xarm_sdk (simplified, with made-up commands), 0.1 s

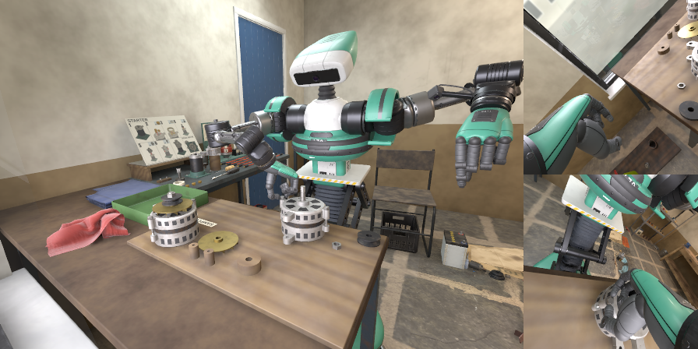R 398 -6 100, 0 0 -100, -87 49 0, 8, tips 17 30 106, 18 64 108, 7 43 74, -10 40 66, -22 39 60. L 399 416 221, 0 1 -100, -98 21 0, 19, tips 15 -23 124, 15 -71 125, 6 -44 74, -10 -40 66, -21 -39 60. Base. Camera 1018 361 371, -79 -56 -25, -57 82 -5
right.set_servo_cartesian([397.8, -6.1, 100.4, -179.9, -0.3, -119.4])
right.set_gripper_position(69)
right.move_thumb(17.4, 30.5, 106.3)
right.move_index(18.0, 63.5, 107.9)
right.move_middle(6.5, 43.2, 73.8)
right.move_ring(-10.0, 39.9, 65.9)
right.move_little(-21.6, 38.9, 59.6)
left.set_servo_cartesian([399.4, 416.1, 220.9, 179.9, 0.5, -101.9])
left.set_gripper_position(167)
left.move_thumb(15.1, -23.2, 124.0)
left.move_index(15.2, -70.6, 125.4)
left.move_middle(5.9, -43.6, 74.0)
left.move_ring(-9.9, -39.6, 66.0)
left.move_little(-20.9, -38.7, 59.9)
base.move(0.0, 0.0, 0.0)

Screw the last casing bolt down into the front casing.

right.set_servo_cartesian([397.8, -5.6, 100.2, -179.8, -0.3, -119.5])
right.set_gripper_position(32)
right.move_thumb(17.4, 34.5, 106.3)
right.move_index(18.0, 59.5, 107.9)
right.move_middle(6.5, 43.4, 73.6)
right.move_ring(-10.1, 40.1, 65.8)
right.move_little(-20.9, 39.0, 59.1)
left.set_servo_cartesian([399.4, 416.4, 220.8, 179.9, 0.4, -101.9])
left.set_gripper_position(170)
left.move_thumb(14.9, -22.8, 124.3)
left.move_index(15.0, -70.8, 125.3)
left.move_middle(5.8, -43.5, 73.9)
left.move_ring(-10.0, -40.0, 65.4)
left.move_little(-20.6, -38.6, 59.8)
base.move(0.1, 0.0, 0.0)
